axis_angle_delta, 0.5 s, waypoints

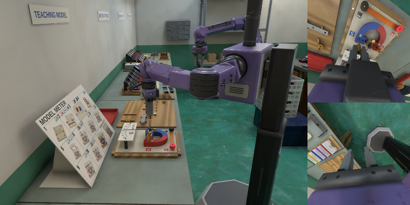R 420 -245 244, 0 0 -100, -97 -22 0, 35. L 371 418 134, 0 0 -100, -73 68 0, 15. Base. Camera -219 1217 558, 54 -77 -35, -82 -57 -2

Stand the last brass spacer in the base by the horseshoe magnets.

right position: 0.0 0.0 0.0; rotation: 0.39 0.90 0.21 0.1
left position: -0.1 0.0 -1.1; gripper: 0.0
